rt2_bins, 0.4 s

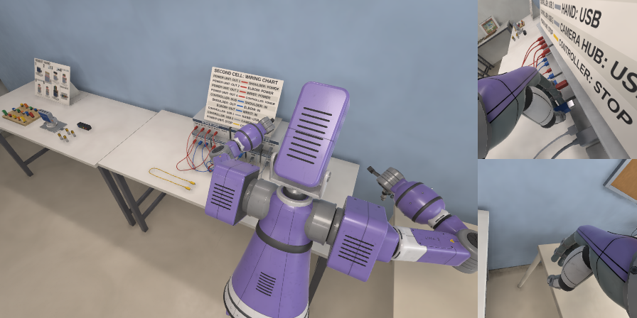R 467 -307 192, 7 6 -100, 78 -62 2, 25, tips 15 27 124, 24 67 125, 7 66 125, -10 41 66. L 590 385 125, 12 -1 -99, 0 -100 1, 10, tips 15 -35 124, 24 -59 125, 7 -60 125, -10 -43 56. Base. Camera -438 -95 1113, 64 34 -69, 45 -89 -3

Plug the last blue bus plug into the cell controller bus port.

0 128 128 128 128 128 128 187 128 128 128 128 128 128 128 128 128 128 128 128 137 128 128 128 128 128 255 128 128 128 128 128 128 128 128 128 128 128 128 128 128 128
